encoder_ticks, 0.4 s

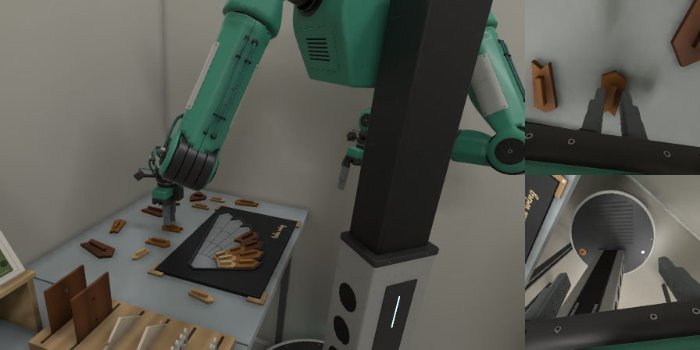R joints -40 3 -18 132 0 -91 9, 177 -132 179, -3 15 -99, 12 -98 -16, 110. L joints -12 26 -2 89 26 -77 54, 372 421 36, -1 -1 -100, 79 -61 0, 19. Torso joints 945. Base. Camera -623 543 561, 86 -38 -34, -38 -92 7
1588,2086,1843,3552,2046,1008,2152,110,1917,2338,2027,3060,2342,1169,2657,19,945,0,0,2048

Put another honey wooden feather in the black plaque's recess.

1587,2086,1843,3552,2046,1008,2152,110,1922,2332,2021,3035,2338,1189,2651,19,945,0,0,2048
